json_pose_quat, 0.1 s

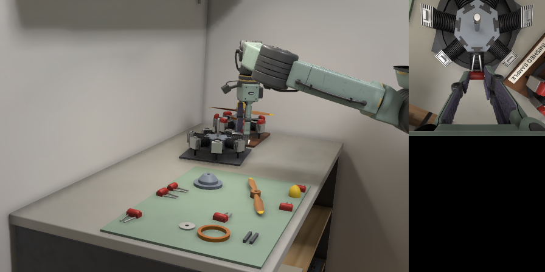R 719 -207 91, 0 0 -100, 54 -84 0, 29. Base. Camera 260 1296 442, 36 -90 -24, -92 -38 5
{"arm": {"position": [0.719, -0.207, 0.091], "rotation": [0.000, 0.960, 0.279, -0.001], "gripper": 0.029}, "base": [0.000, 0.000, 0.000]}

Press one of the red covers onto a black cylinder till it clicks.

{"arm": {"position": [0.719, -0.207, 0.089], "gripper": 0.017}}
